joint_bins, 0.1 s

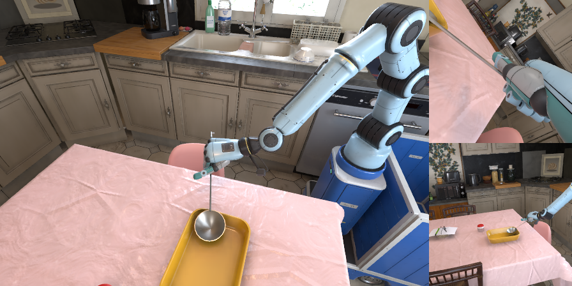R joints -39 12 25 101 51 -29 -54, 885 401 40, 50 -8 -86, 79 46 41, 0, tips 74 117 93, 27 55 67, 6 53 63, -14 51 61, -34 53 63. Camera 700 916 635, 22 -73 -65, -96 -29 1

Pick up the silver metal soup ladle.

129 127 129 128 126 129 129 0 128 128 128 128 128 128 128 128 128 128 128 128 128 128 128
